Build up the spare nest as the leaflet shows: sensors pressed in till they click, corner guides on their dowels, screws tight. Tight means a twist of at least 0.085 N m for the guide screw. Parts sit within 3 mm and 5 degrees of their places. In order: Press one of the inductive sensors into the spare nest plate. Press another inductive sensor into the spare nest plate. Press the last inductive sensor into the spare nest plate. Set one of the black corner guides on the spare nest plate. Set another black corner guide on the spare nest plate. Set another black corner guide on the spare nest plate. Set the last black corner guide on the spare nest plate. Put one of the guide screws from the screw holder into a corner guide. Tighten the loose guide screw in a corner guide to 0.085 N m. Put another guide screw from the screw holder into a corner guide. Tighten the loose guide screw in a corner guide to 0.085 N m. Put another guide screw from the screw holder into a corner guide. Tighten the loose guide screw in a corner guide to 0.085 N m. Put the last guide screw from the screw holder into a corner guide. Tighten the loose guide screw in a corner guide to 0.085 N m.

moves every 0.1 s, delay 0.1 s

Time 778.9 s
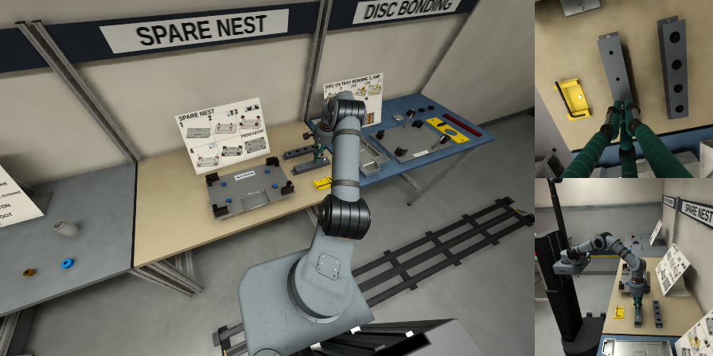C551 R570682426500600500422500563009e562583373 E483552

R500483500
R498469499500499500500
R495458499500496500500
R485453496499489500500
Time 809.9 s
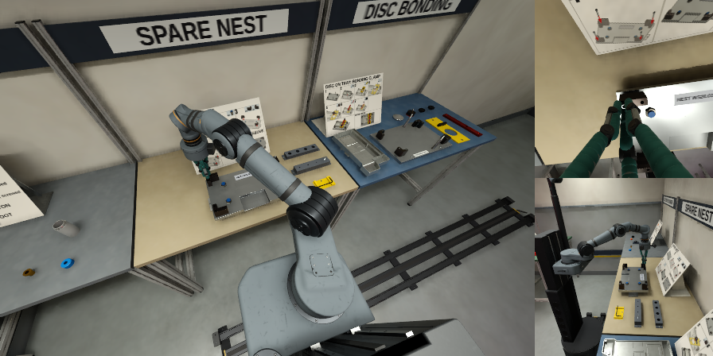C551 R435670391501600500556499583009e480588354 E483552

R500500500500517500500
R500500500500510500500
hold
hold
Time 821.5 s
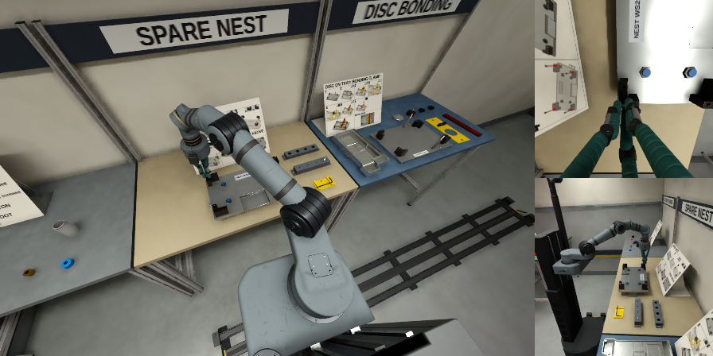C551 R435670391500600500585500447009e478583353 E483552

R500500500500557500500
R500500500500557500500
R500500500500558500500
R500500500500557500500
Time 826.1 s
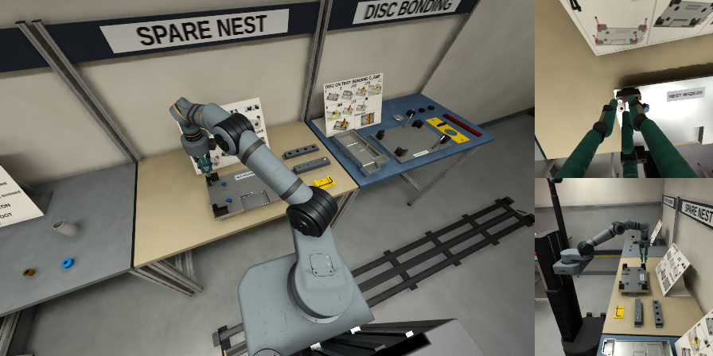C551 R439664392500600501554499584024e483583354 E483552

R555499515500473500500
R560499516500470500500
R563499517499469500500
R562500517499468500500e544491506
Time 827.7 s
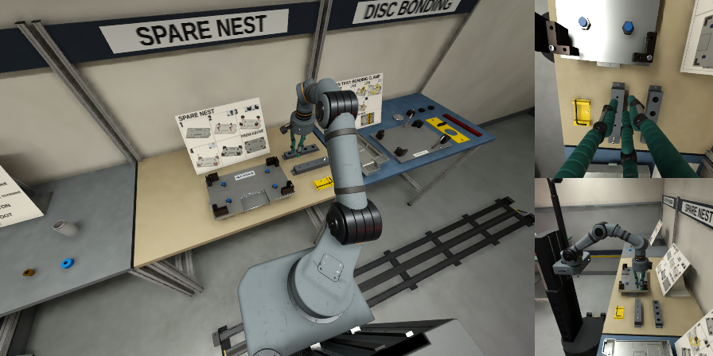C551 R541663420500600500406500535024e550573364 E483552

R563508517501468500500
R558515517501470499500
R547524515501475499500
R535529511500481499500
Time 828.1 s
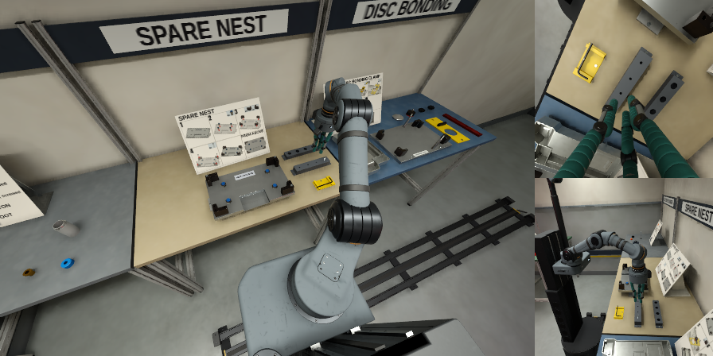C551 R571666428499600500401499483024e564582370 E483552

R521524507501488499500
R509516504501495499500
R502507501501498499500
R500502501
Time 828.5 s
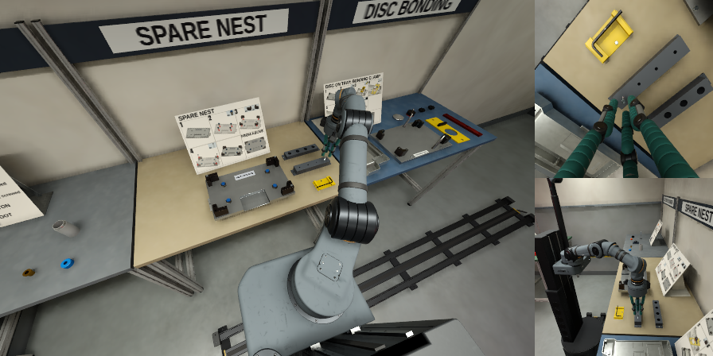C551 R582676430500600500407500464024e570592374 E483552

hold
hold
hold
R499502500
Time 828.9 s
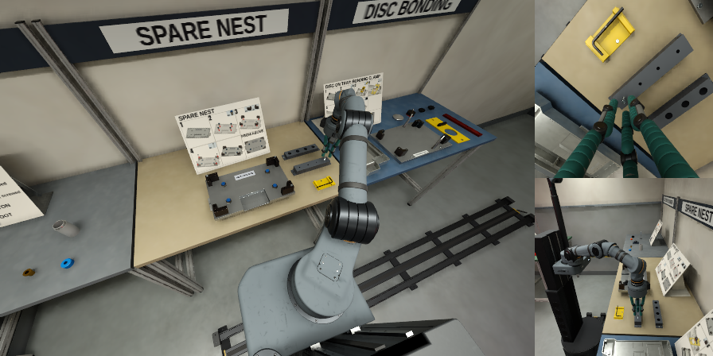C551 R582677431500600501407500464024e570592374 E483552

R500505500
R500509501
R500511501499500500500
R500509500
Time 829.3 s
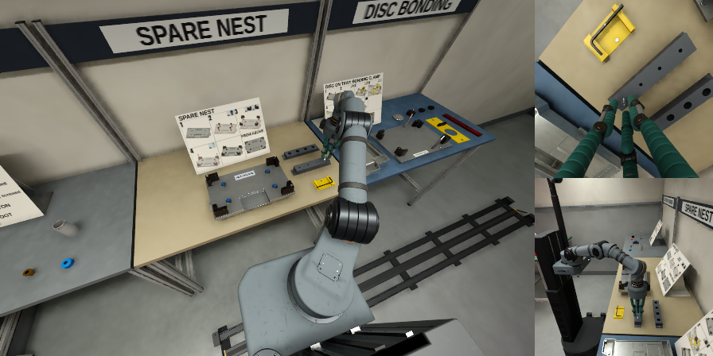C551 R582679431500600501407500464024e570593374 E483552

R500506500
hold
hold
hold
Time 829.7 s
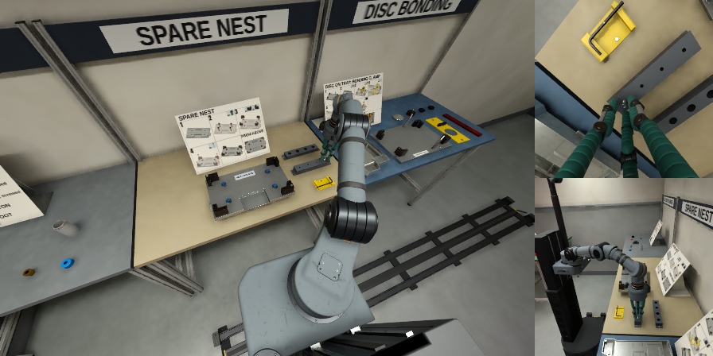C551 R582682431500600500407500464024e570595375 E483552

R500501500500500500476
hold
R500500500
hold
hold
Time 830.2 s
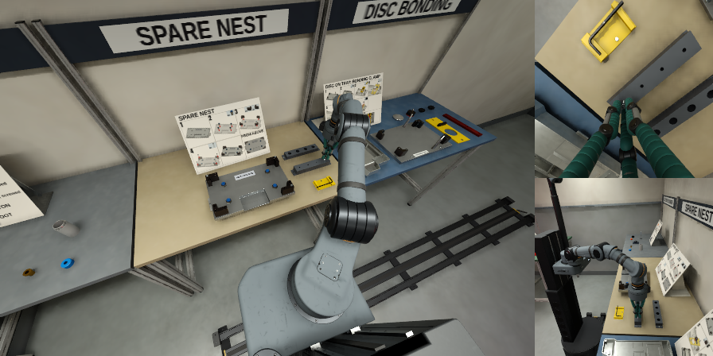C551 R582682431500600500407500464010e570595375 E483552

hold
hold
hold
hold
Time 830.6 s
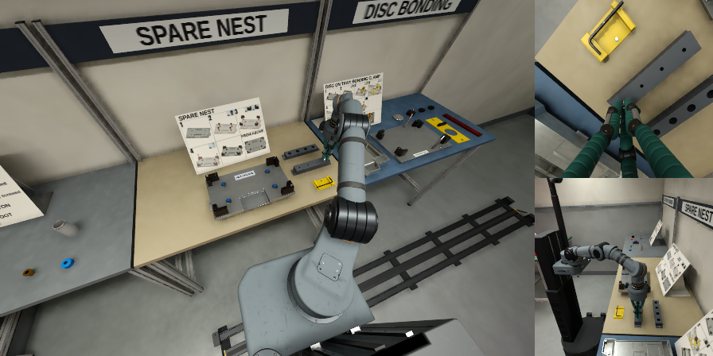C551 R582682431500600500407500464009e570595375 E483552

hold
R500493500
R500483500
R499469499
R496458497500497500500
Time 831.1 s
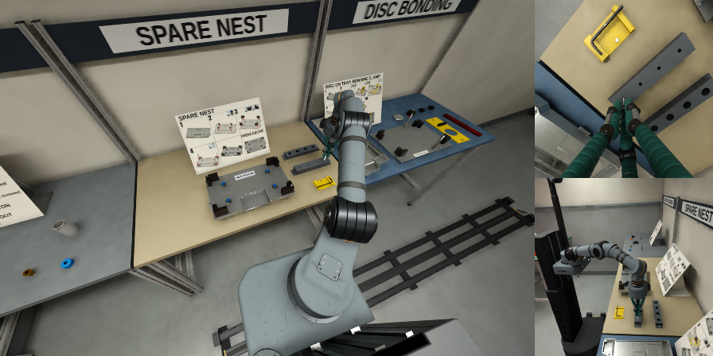C551 R582677431500600500407500464009e570593374 E483552

R487452491500491499500
R476453484499484499500e488465483
R464463476499475500500
R454476469499469501500
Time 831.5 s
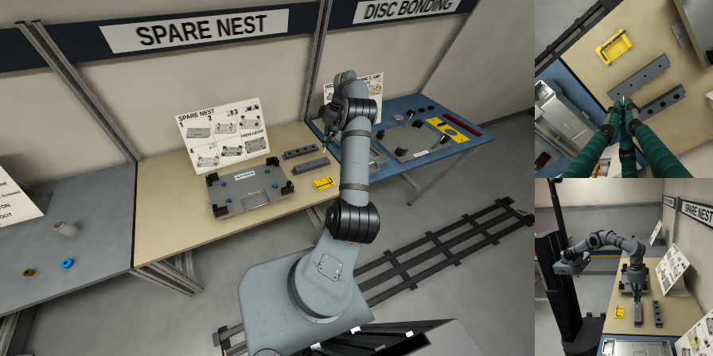C551 R575657427501600501415502447009e566580369 E483552

R448489465498465500500
R446497464498463500500
R445501464498462500500
R445501463499462501500
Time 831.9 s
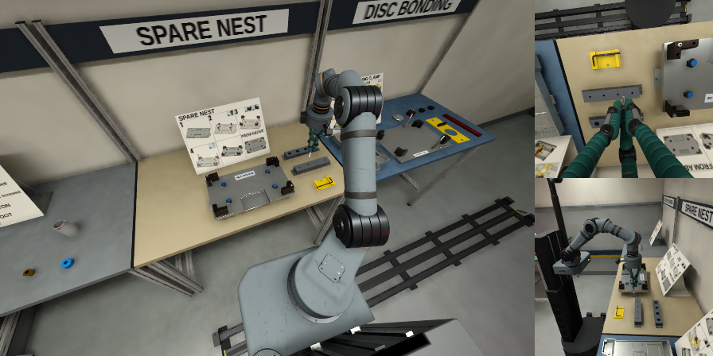C551 R553652412501600501454501411009e558565356 E483552

R446500463499463501500
R447500464499463500500
R446501465499462500500
R446501465498463500500
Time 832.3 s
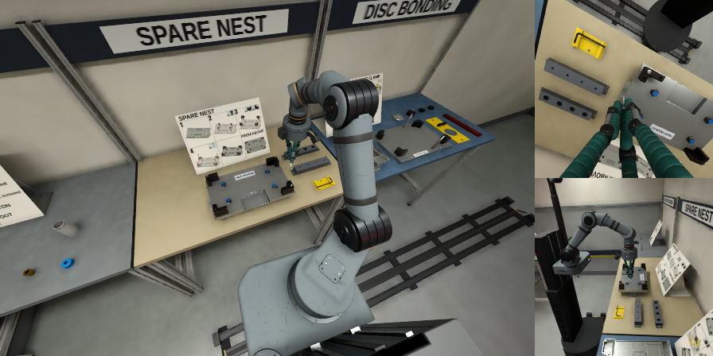C551 R529652396501600501510501400009e547557345 E483552

R446500464498463500500
R446500464499463501500e477498485
R447501465499463501500
R448500465499463501500
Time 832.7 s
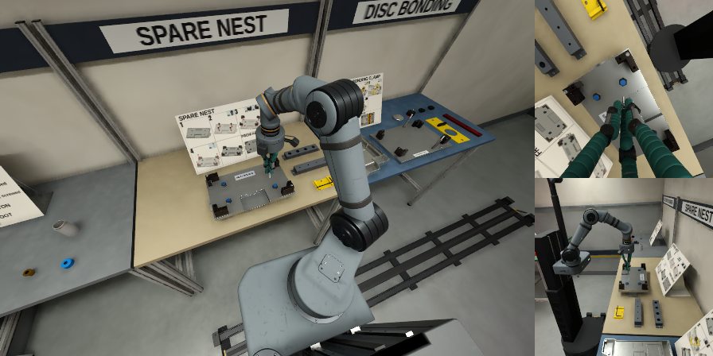C551 R505653381501600500562500421009e537555338 E483552

R446500465499463500500
R446500465500463500500
R446501465500463501500
R447500465499463501500
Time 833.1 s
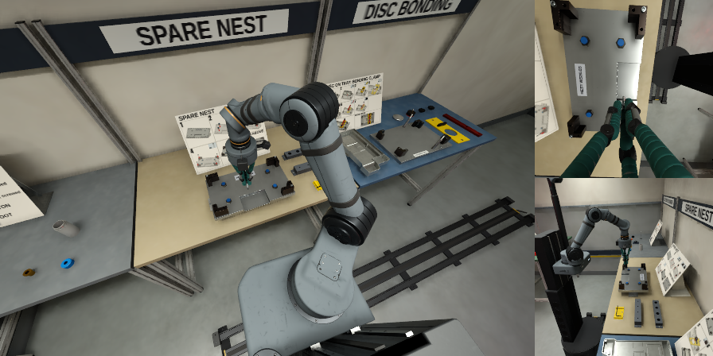C551 R481653366501600500595499468009e524554333 E483552

R448500466499464501500
R451501468500466501500
R460504473500472500500
R470506480500479500500
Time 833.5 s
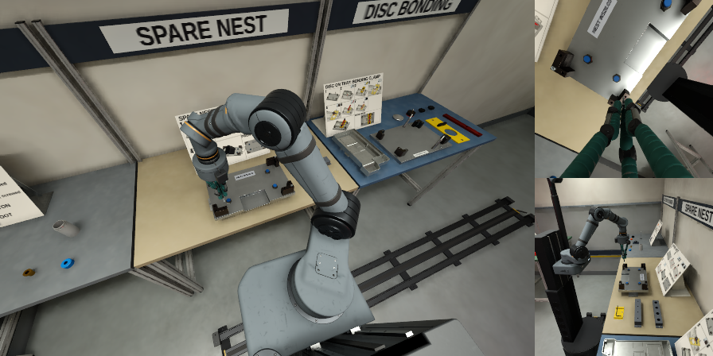C551 R462653353501600500599499515009e509556329 E483552

R482509489499488501500e487508498
R492511495499495501500e494508500
R499507499500498501500e499504500
Re501502500
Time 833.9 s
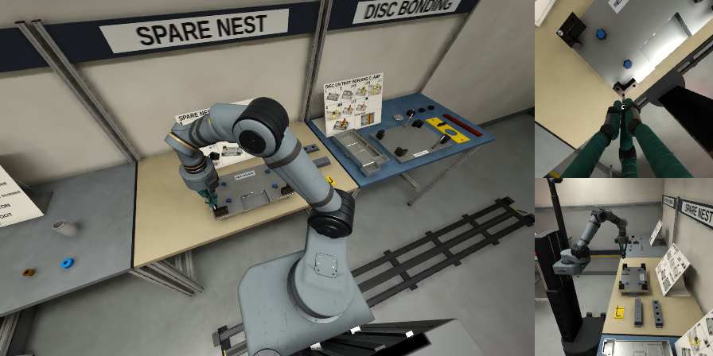C551 R452657347501600500593499536009e501559327 E483552

hold
R500500500
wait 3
R500501499
R499503498500500501500
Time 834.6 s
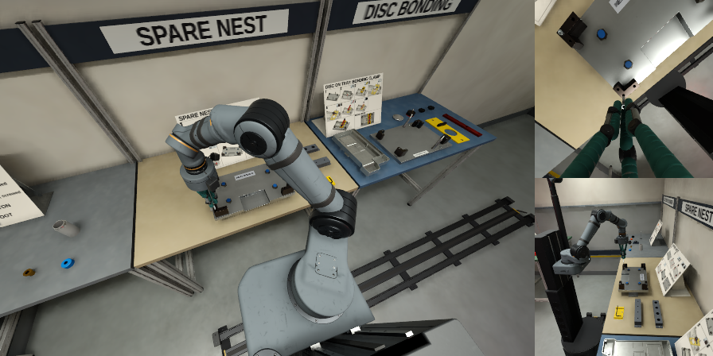C551 R452657347501600500593499536009e502560327 E483552

R498504498
R499504499
R499505499
R500506500
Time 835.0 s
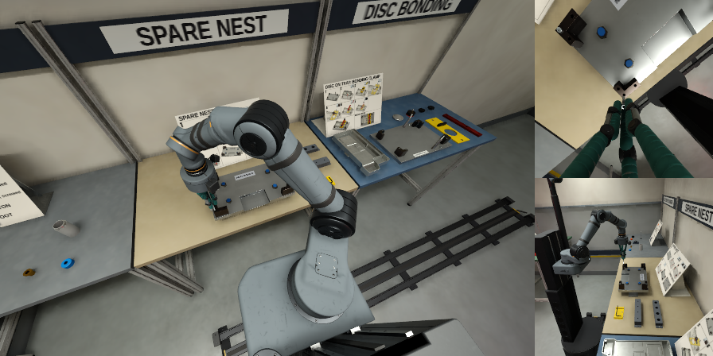C551 R452659346500600500593500536009e501560327 E483552

R500506500
R500500500
hold
hold
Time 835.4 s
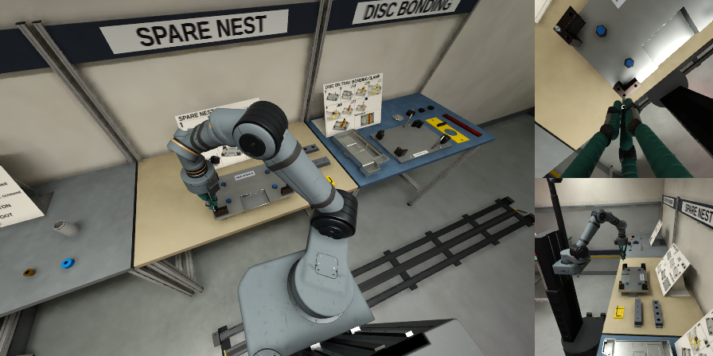C551 R452660346500600500593500536009e501561327 E483552

hold
hold
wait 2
R500499500
R501497500
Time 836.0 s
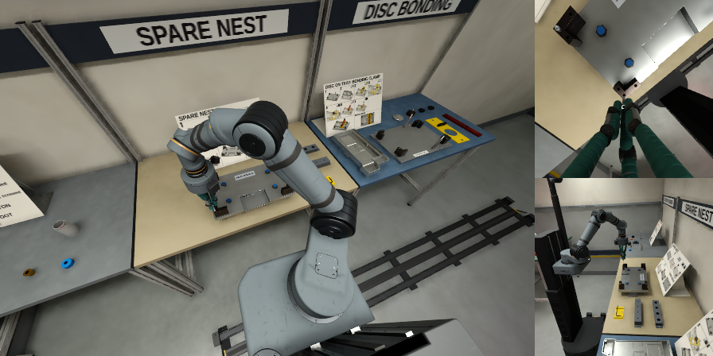C551 R452660346500600500593500536009e501561327 E483552

R501497501
R502499503
R502501503
R501504502
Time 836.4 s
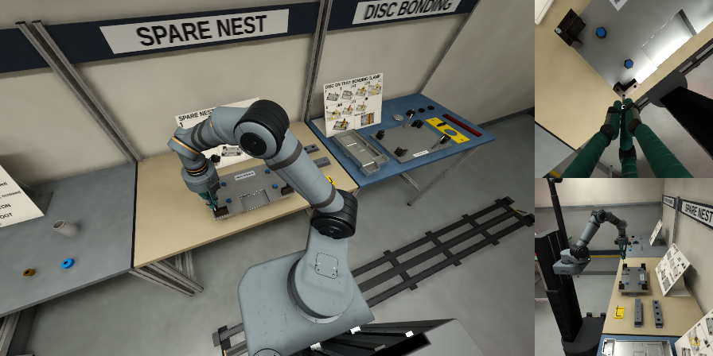C551 R452659347500600500593500536009e501560327 E483552

R500505500
R500506500
R500505500
hold
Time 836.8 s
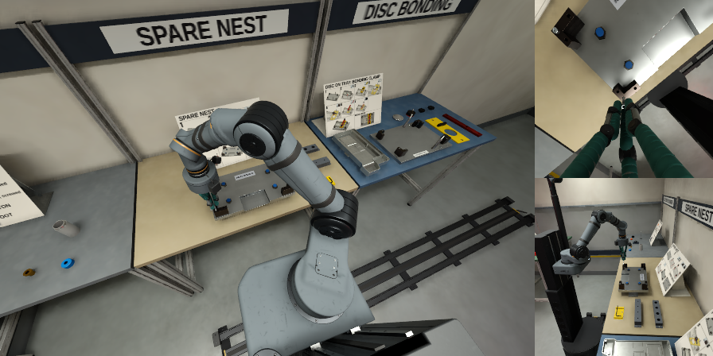C551 R453662347500600500593500536009e501561328 E483552

hold
R500504499501497500500
R500509499501493500500
R500513500500489500500
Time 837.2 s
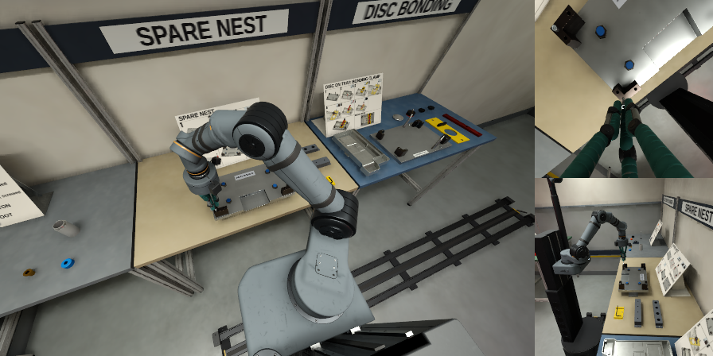C551 R452663347500600501592500540009e501561328 E483552

R499514500500488500500
R500513500500489500500
R500510499500490501500
R500507500500493501500
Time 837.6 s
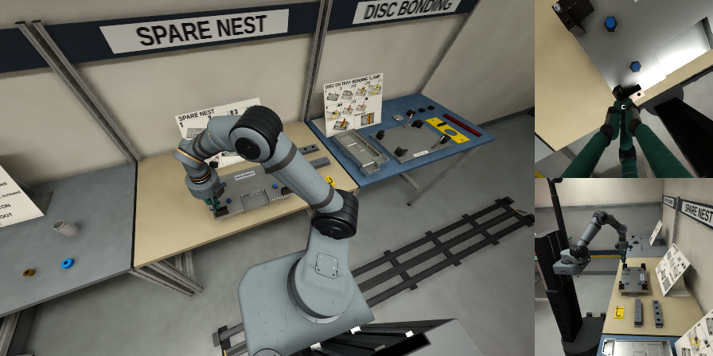C551 R452669347500600501584500555009e499564328 E483552

R500504500500501500500
R500502500500523500500
R500501500500546500500
R500501500499557500500
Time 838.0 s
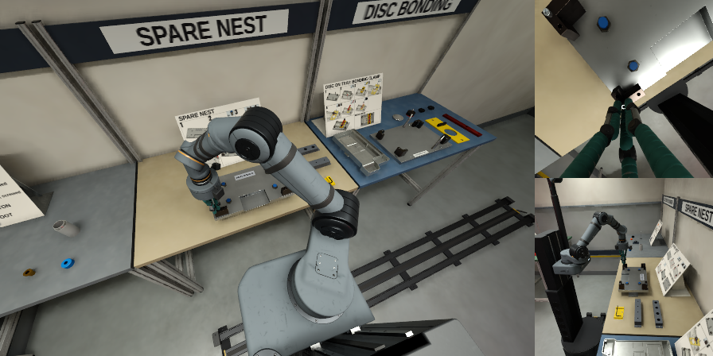C551 R452670347499600501593500537009e498564328 E483552

R500501500499558500500
R500501500500558500500
R500501500500559500500
R500501500499559500500
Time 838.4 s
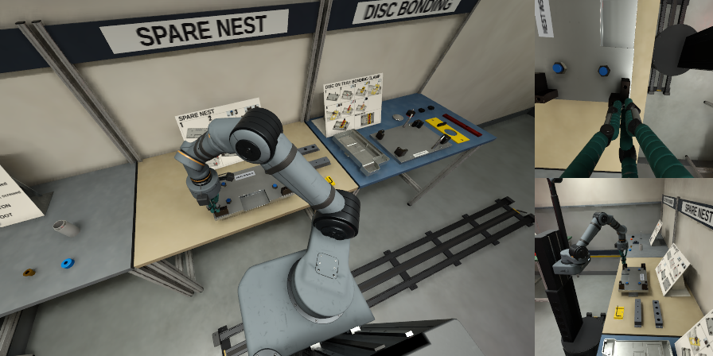C551 R452670347500600501588501452009e499565328 E483552

R500501500499558500500
R500501500499558500500
R500501500500559500500
R500501500500559500500
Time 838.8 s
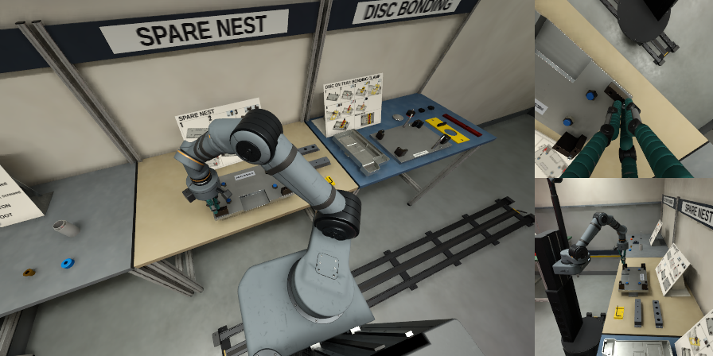C551 R452670347500600501530501404009e499565328 E483552

R500501500500558500500
R500501500500558500500
R500501500500558501500e507515496
R500501499500558501500
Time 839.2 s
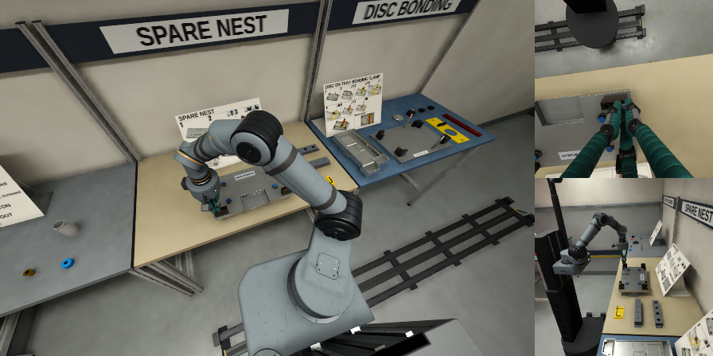C551 R452670347500600501445501417009e499566328 E483552

R500501499500558501500
R500501499499559500500
R500501499499558500500
R500501499500558500500e504508497
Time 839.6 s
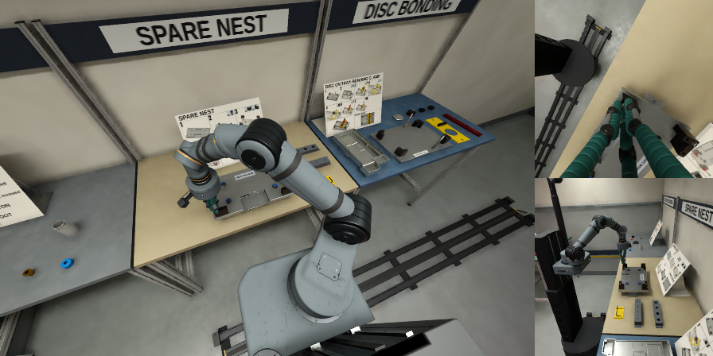C551 R452670347500600501400500490009e501570327 E483552

R500501499500558500500
R500501499500558500500
R500502499500558500500
R500502499500558500500
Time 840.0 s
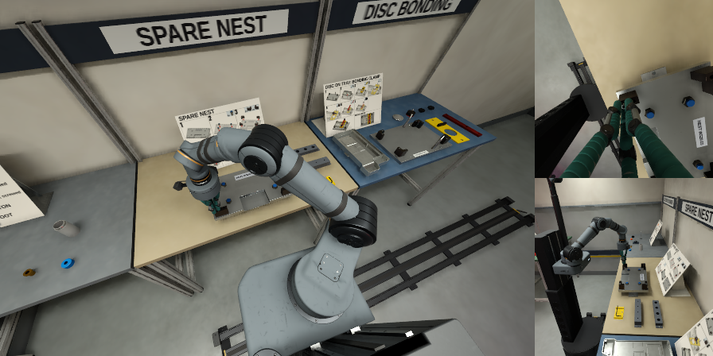C551 R452670347500600501437500578009e502573326 E483552

R500502499500558500500
R500502499500558500500
R500501499500554500500e503508497
R500501499499534500500
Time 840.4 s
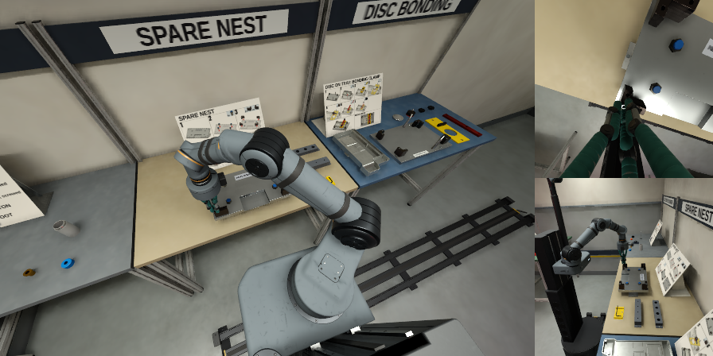C551 R452670347500600501520499598009e503575326 E483552

hold
hold
R500501499500500500500
hold
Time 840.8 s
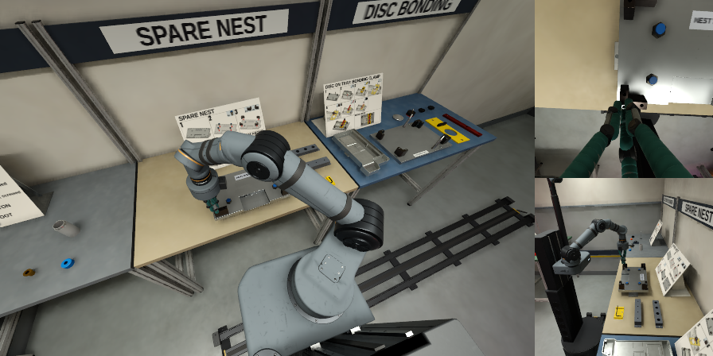C551 R452670347500600500539500592009e503576325 E483552

hold
R500501499500495500514
R500501499500487500510
R500501499500470500500
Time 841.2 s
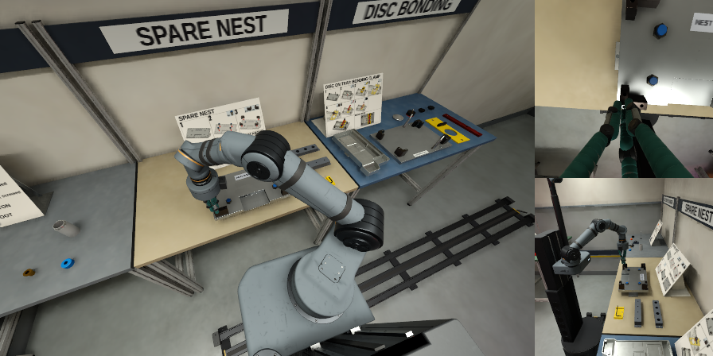C551 R452671347500600501534499594011e503576325 E483552

R500500501500454500500
R499500501500447500500
R500500500500446500500
R500499500500446500500
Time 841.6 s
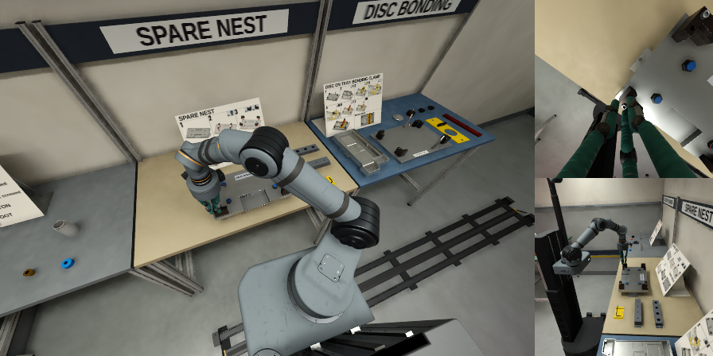C551 R452671347500600500477500597019e502574326 E483552

R500499500500446500500e499497501
R500500500500446500500
R500500500500446500500
R500500500500446500500
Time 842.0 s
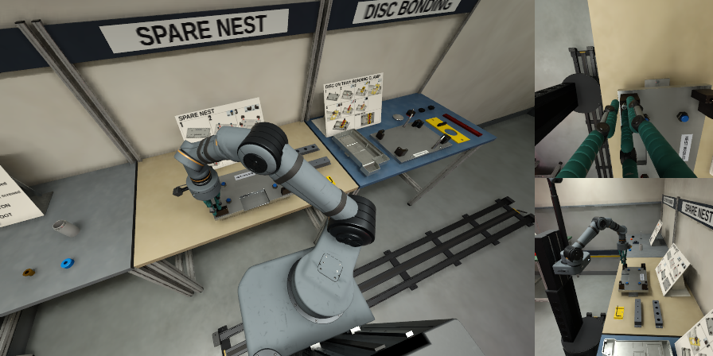C551 R452670347500600500413500550019e502572326 E483552

R500500500500446500500
R500500500500446500500
R500499501500446500500
R500500501500445500500e499498501
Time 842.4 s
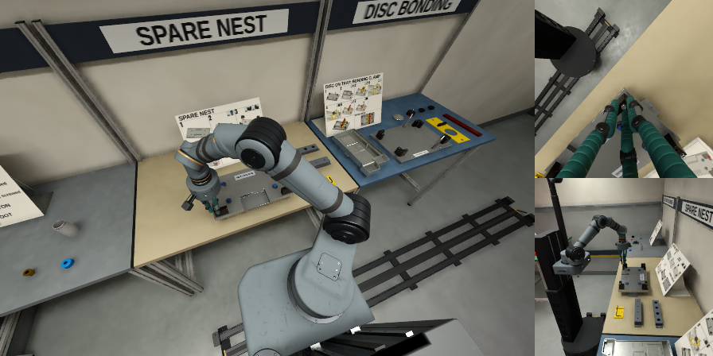C551 R452670347500600500408500461019e501570327 E483552

R500500500500445500500
R501500500500446500500
R500500500500446500500
R499500500500446500500
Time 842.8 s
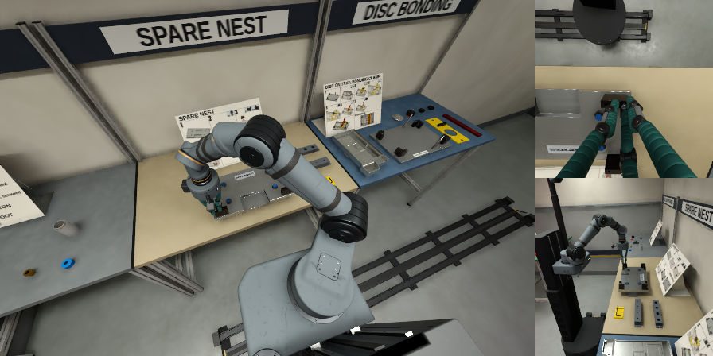C551 R452671347500600500458500409019e500569328 E483552

R500500500501446500500e500498499
R500500500501446500500
R500499500500446500500
R500500500500446499500
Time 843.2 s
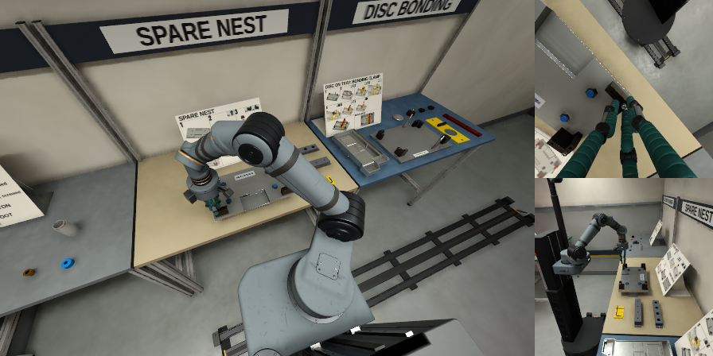C551 R452670347499600501547501412019e500567328 E483552

R500500500500446499500
R500500500500446500500
R500500500500446500500e500499501
R500500500500445500500
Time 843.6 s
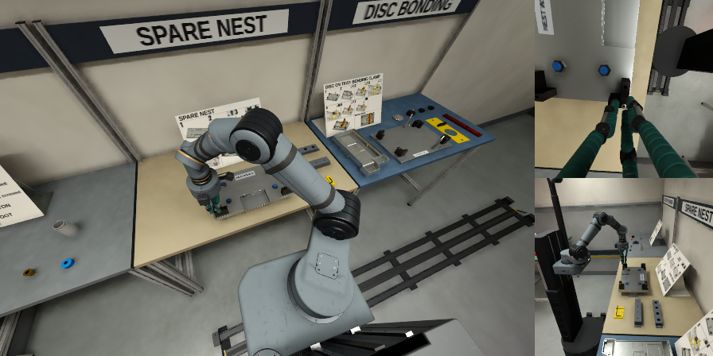C551 R452670347500600500597500475019e499565328 E483552

R500500500500449500500
R500500500500469500500
hold
R500500500501499500500
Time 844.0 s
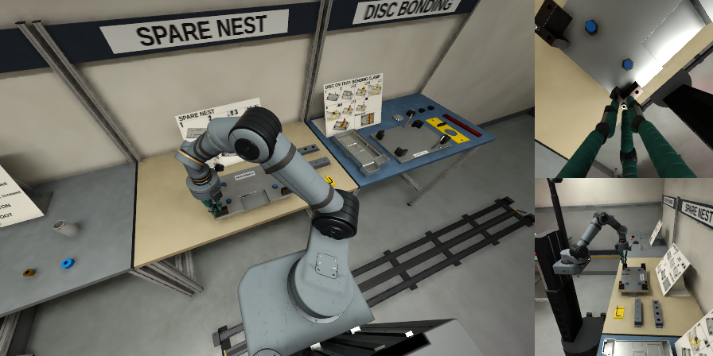C551 R452670347500600500594500533019e498565329 E483552

hold
R500500500500500500500
hold
hold
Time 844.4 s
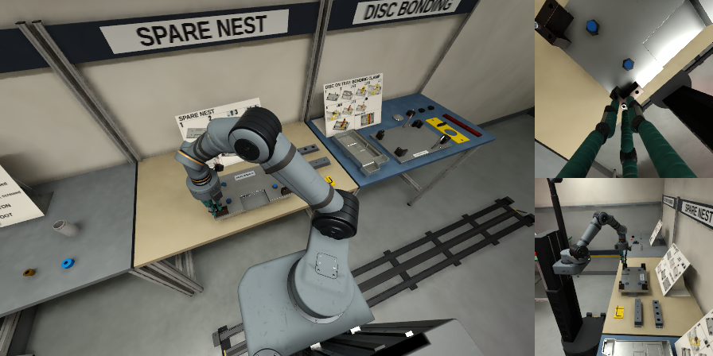C551 R452670347500600501594500533019e498565328 E483552

R500500500500505500481
R500500500500512500500
R500500500500529500500
R500500500500546500500e502504500
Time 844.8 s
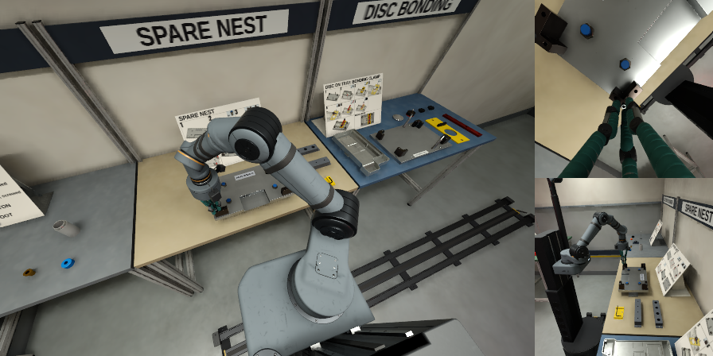C551 R452670347500600501598500519010e498565328 E483552

R500500500500553500500
R500500500500554500500
R500500500500555500500
R500500500500555500500
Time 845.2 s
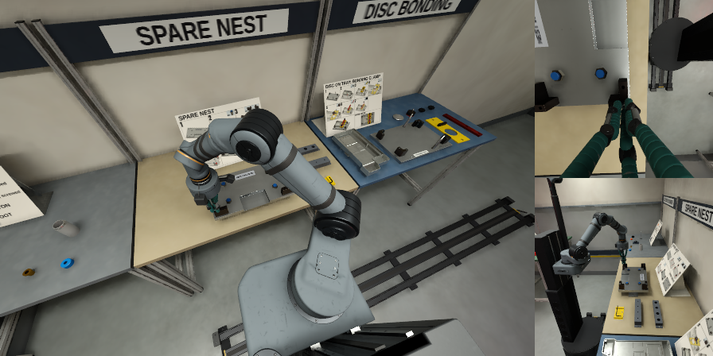C551 R452670347500600501588500452009e499565328 E483552

R500500500500555500500
R500500500500555501500
R500500500500555501500
R500500500499555500500e505509498
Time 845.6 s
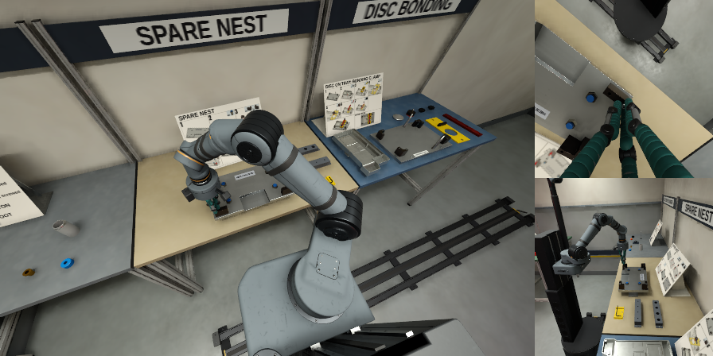C551 R452670347500600501523501403009e499566328 E483552

R500500500499555500500
R500500499500554501500
R500500499500554501500
R500500499500555500500
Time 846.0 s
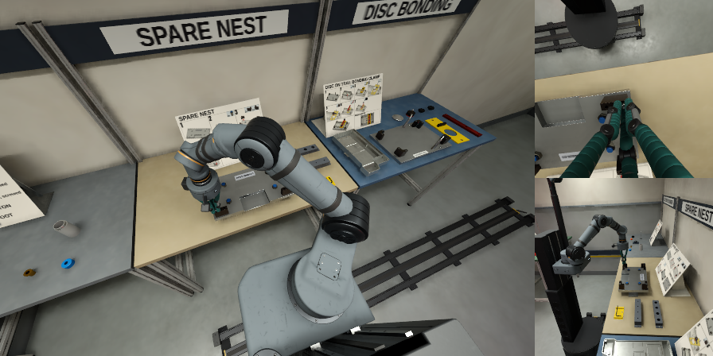C551 R452671347500600501444500417009e500569327 E483552

R500500499500555500500
R500500499500555500500
R500500499500555500500e503506498
R500500499500554500500
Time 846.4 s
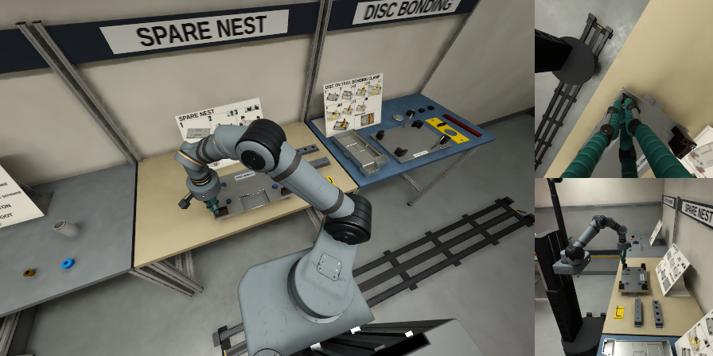C551 R452671347500600501400500497009e501570327 E483552

R500500499500554500500
R500500499500552500500
R500500499500540500500
R500500499500526500500
